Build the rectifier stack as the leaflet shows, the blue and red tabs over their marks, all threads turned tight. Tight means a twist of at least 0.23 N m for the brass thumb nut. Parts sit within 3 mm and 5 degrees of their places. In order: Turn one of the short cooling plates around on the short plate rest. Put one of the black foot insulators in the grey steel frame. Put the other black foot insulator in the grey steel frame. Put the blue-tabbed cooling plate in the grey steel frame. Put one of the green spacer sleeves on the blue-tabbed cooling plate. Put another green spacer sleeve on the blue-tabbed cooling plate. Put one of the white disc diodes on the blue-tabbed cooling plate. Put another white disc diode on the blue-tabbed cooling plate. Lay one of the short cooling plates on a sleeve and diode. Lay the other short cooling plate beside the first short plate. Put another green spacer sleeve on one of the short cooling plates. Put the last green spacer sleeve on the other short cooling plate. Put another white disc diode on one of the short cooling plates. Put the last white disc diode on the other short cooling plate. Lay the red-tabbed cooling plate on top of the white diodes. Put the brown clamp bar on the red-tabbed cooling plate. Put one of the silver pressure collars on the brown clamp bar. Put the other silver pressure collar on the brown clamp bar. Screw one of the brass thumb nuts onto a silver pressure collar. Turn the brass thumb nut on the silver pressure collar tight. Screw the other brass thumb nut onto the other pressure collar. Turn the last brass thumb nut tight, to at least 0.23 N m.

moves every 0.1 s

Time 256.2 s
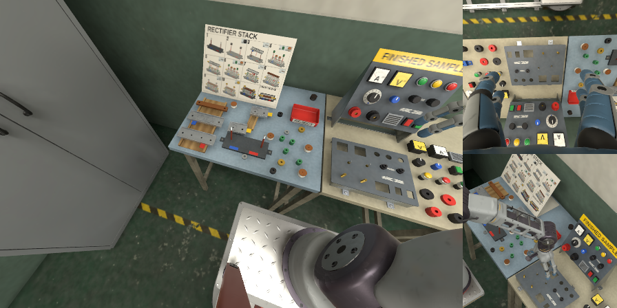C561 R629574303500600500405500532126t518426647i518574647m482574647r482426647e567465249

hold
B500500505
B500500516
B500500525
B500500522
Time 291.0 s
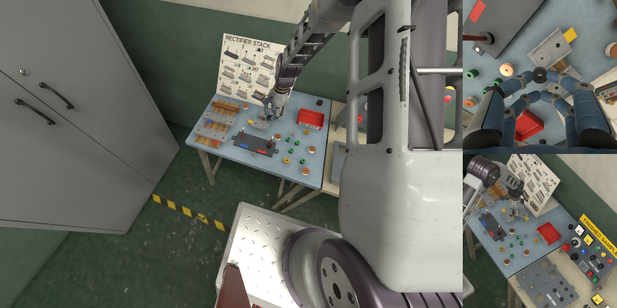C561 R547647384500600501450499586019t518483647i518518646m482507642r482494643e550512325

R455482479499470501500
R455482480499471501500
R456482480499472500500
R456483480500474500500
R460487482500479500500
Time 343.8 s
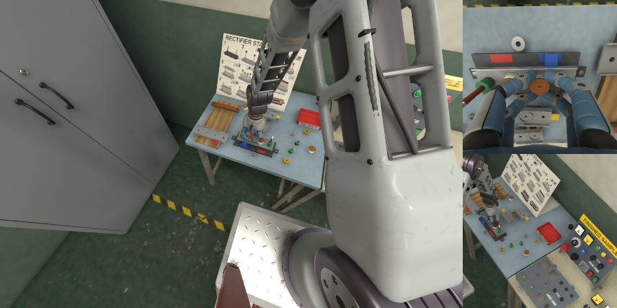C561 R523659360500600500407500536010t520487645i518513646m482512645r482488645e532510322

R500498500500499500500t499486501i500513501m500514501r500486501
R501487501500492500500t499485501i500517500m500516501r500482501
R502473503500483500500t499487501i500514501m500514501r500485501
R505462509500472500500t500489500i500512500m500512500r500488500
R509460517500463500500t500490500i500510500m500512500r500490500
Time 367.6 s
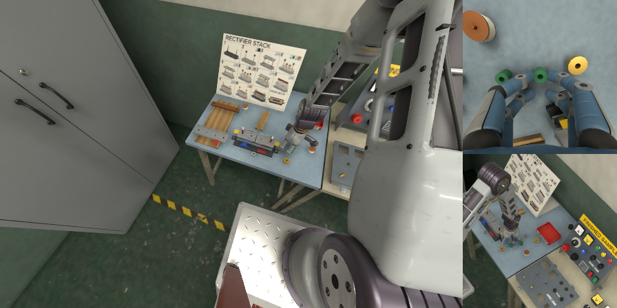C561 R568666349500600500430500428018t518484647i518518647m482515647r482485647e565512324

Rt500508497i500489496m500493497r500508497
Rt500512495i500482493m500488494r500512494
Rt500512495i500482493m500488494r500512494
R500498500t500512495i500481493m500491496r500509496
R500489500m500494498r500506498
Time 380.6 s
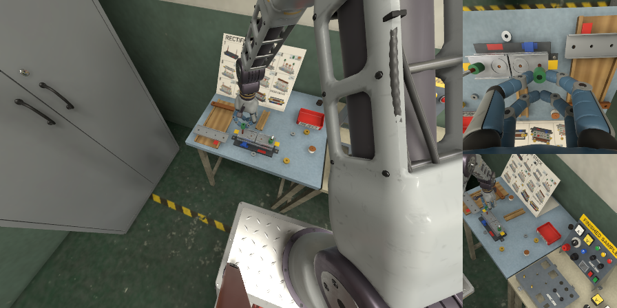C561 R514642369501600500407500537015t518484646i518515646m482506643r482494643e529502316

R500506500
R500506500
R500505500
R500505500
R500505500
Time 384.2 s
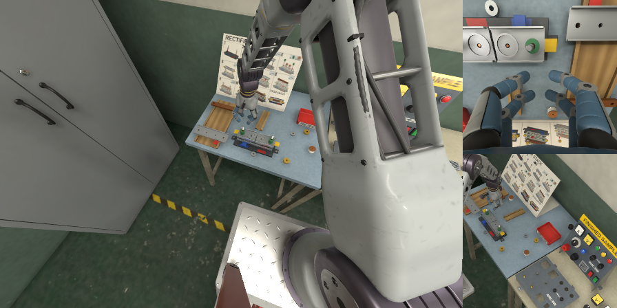C561 R516649382500600500406500534030t518477647i518523646m482518645r482482645e530513324

R505507550500496500500t500501500
R505509550500496500500r500497500
R505510549501496500500r500498500
R505510546501496500500m500501500
R505510541501497500500
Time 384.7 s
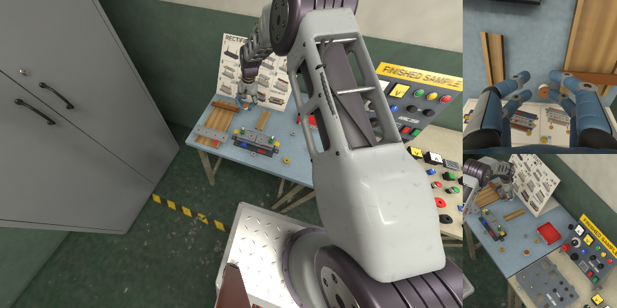C561 R518653408500600500404500527029t518478647i518523646m482522646r482478646e532534334

R504510533501498500500
R502508524
R501505513
hold
hold
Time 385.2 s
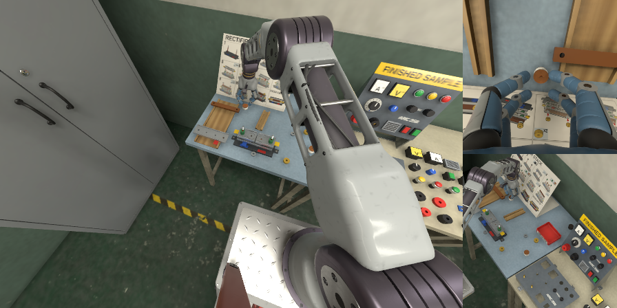C561 R519657419500600500403500525029t518478647i518523646m482522646r482478646e533547338

hold
R499511500
R498522499
R498524499
R499516500
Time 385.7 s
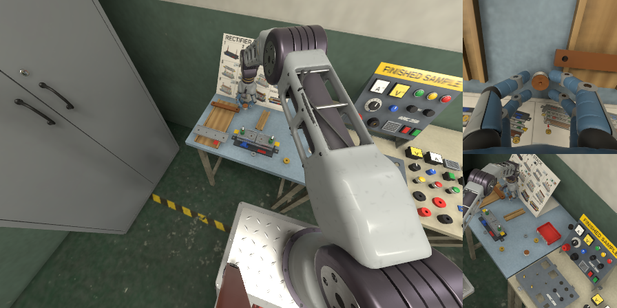C561 R519664419500600500403500525029t518478647i518523646m482522646r482478646e533552339

R500508500
R500503500
hold
hold
Rt500502500i500499500m500499500r500501500
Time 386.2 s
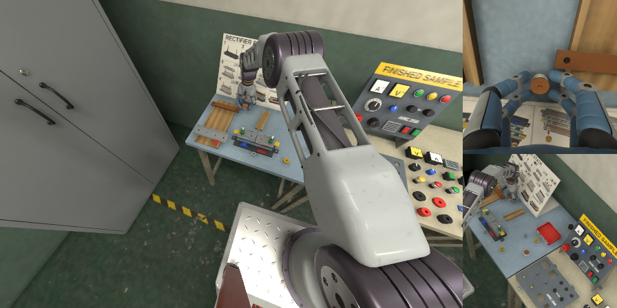C561 R519666419500600500403500525029t518478647i518523646m482522646r482478646e533554339

Rt500505500i500495500m500495500r500505500
Rt500508500i500492500m500492500r500508500
Rt500505500i500490500m500490500r500510500
Rt500505500i500495500m500495500r500504500
Rt500505500i500495500m500495500r500505500
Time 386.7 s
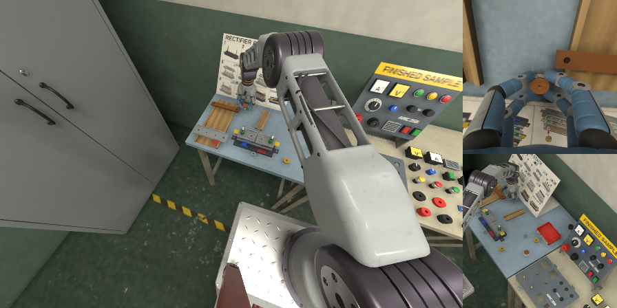C561 R519666419500600500403500525013t518485647i518514647m482514647r482486646e533554339

Rt500504498i500496498m500496498r500504498
Rt500506497i500490496m500490496r500510496
R500499499t500508496i500487494m500487494r500512494
R500490497r500511495
R500480493i500490496m500490496
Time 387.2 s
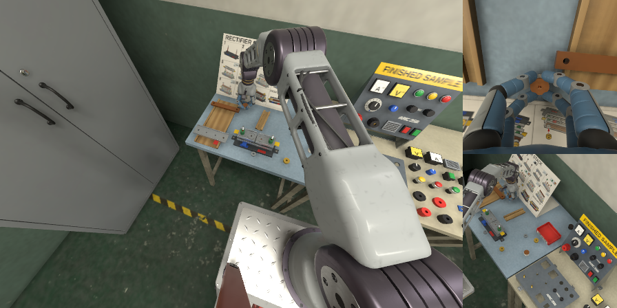C561 R519663418500600501403500525006t519489645i518511645m482510645r482489645e533552339

R501473480500501500500m500491496
R503473467499502500500i500489495m500490495r500511495
R503474458499503500500t500508497i500487495m500488495r500513495
R503477455499503500500t499509496i500486493m500486494r500515493
R503477453500503500500t499510496i500485493r500516493
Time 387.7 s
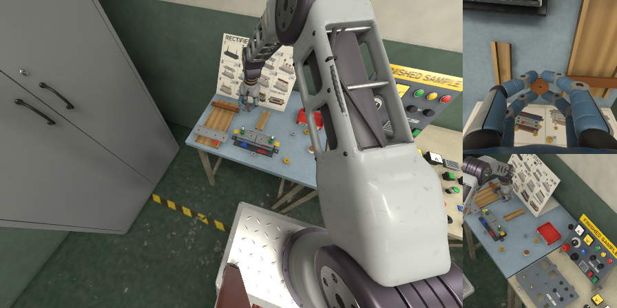C561 R520650399500600500404500529005t519490645i518510645m482509645r482489645e533526331

R504478453500503500500t499509496
R504478453499503500500
R503478453499503500500
R503477453499502500500
R504479453499502500500
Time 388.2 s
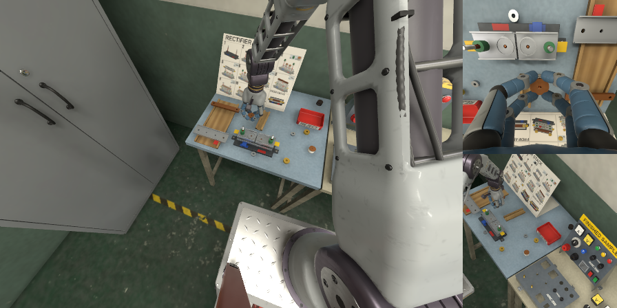C561 R522638374500600501406500534004t519490645i518510645m482510645r482490645e534503318

R504489456499503500500
R503501461499503500500
R502517477
R500529491
R500530499
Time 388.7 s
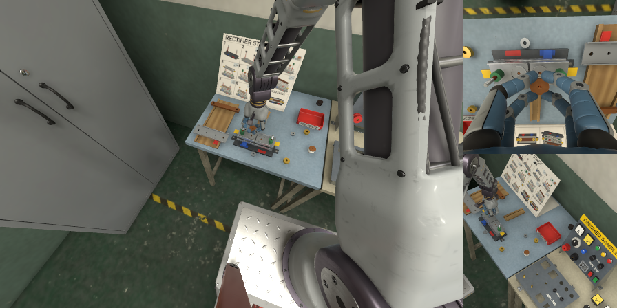C561 R523645360500600500407500537004t519490645i518510645m482510645r482490645e534499314

R500521500
R500510501
hold
R500500500
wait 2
R500502500
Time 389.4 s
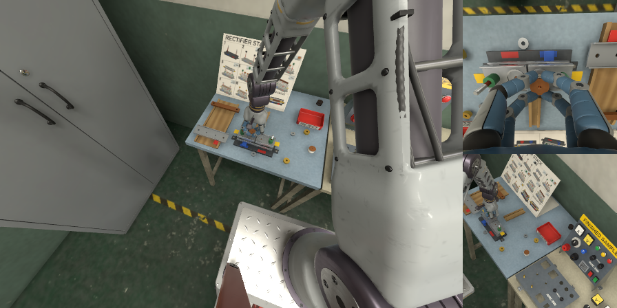C561 R523649361500600500407500536004t519490645i518510645m482510645r482490645e533503317

R499504500
R499506500
R500505500
R500505500
R500504500
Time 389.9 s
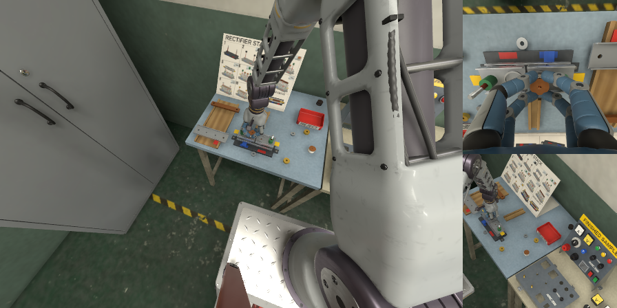C561 R523651361500600500407500536004t519490645i518510645m482510645r482490645e533505318

R500505500
R500505500
R500505500
R500500500
hold
hold
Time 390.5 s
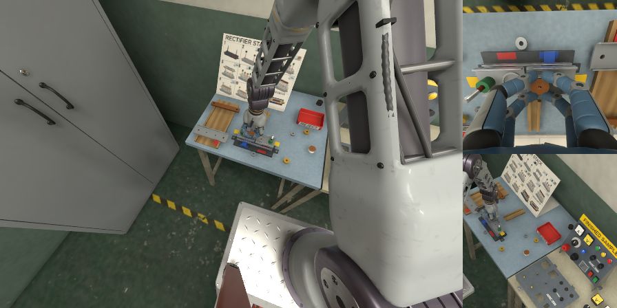C561 R523653361500600500407500536004t519490645i518510645m482509645r482490645e532506319

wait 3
Rt499508496i501487494m501488495r501514494
Rt500504499i500494498m500494498r500506498
Rt500499500i500500501m500500501r500500501
R500500500i500501500m500501500r500499500
hold
Rt500499499i500501499m500501499r500499499
R500500500t500498500i500502500m500502500r500498500
R501497500t499493500i500506500m500507500r500494500
R505483499t499489501i500510501m500511501r500490501
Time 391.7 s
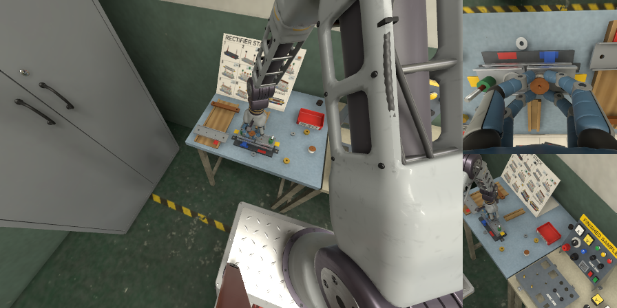C561 R523652360500600500407500536015t519484645i518515646m482515645r482485645e532505319

R512468498t499490501i500511501m500512501r500490501
R526463495t500495501i500506501m500506501r500494501
R540468493500501500500t500499501r500498501
R550478491
R554488491
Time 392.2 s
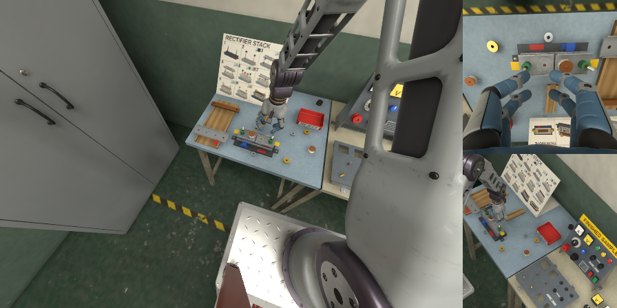C561 R542636357500600500407500537030t519477647i518523647m482523646r482477647e544493310

R556495490
R556497490
R557497490
R557497491
R556499490
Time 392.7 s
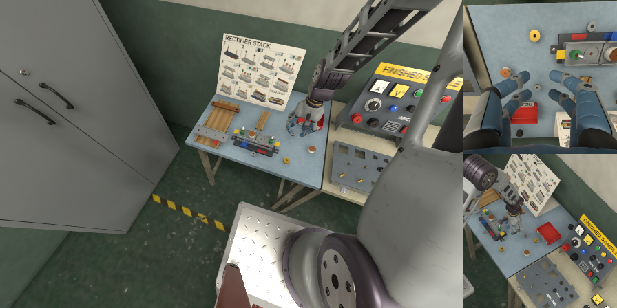C561 R572635352499600500407499537030t519477647i518523647m482523646r482477647e562490306

R555503490
R553513491
R548524492
R536535494
R523541495
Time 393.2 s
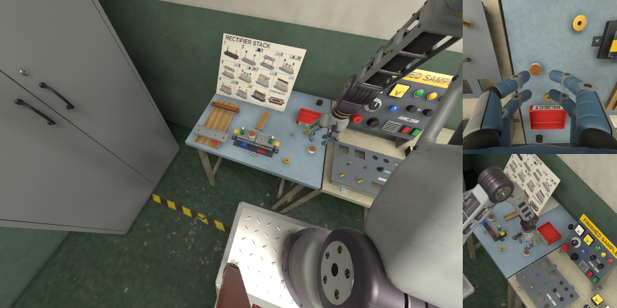C561 R595646348499600500407499537030t519477647i518523647m482523646r482477647e579497308

R511539498
R504530499
R500516500
R500505500
hold
R500500500
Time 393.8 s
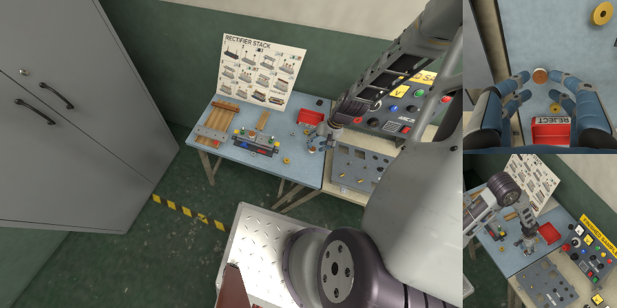C561 R597657348500600500407500537030t519477647i518523647m482523646r482477647e584506315

R500502500
R500512500
R500521500
R500522500
R500516500
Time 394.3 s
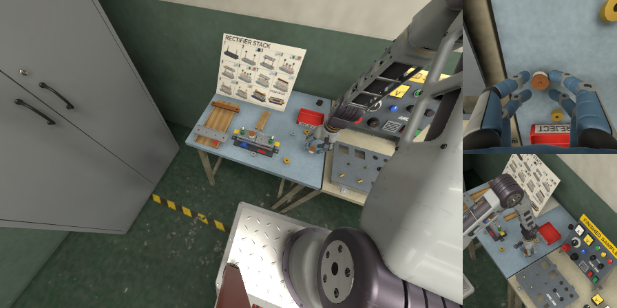C561 R597663348500600500407500537030t519477647i518523647m482523646r482477647e585512318

R500509500
hold
hold
hold
Rt500504500i500497500m500497500r500504500
Rt500507500i500493500m500494500r500507500
